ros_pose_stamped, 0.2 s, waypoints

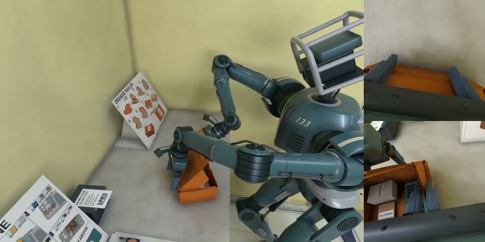R 467 -115 98, 81 8 -57, 6 -100 -5, 8. L 565 4 58, 26 2 -96, 10 -99 1, 100. Base. Camera 559 673 742, -5 -85 -53, -100 7 -2
right_pose: {position: {x: 0.4666, y: -0.1147, z: 0.0978}, orientation: {x: -0.887, y: -0.017, z: -0.460, w: 0.035}}
right_gripper: {position: 0.0084}
left_pose: {position: {x: 0.5652, y: 0.0040, z: 0.0580}, orientation: {x: -0.990, y: -0.050, z: -0.133, w: 0.004}}
left_gripper: {position: 0.1004}
base: {forward: 0.0000, left: 0.0000, turn_left: 0.000}

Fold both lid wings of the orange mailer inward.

right_pose: {position: {x: 0.4694, y: -0.1150, z: 0.0962}, orientation: {x: -0.890, y: -0.016, z: -0.454, w: 0.033}}
right_gripper: {position: 0.0200}
left_pose: {position: {x: 0.5644, y: 0.0042, z: 0.0568}, orientation: {x: -0.990, y: -0.047, z: -0.132, w: 0.006}}
base: {forward: -0.0001, left: 0.0000, turn_left: 0.000}
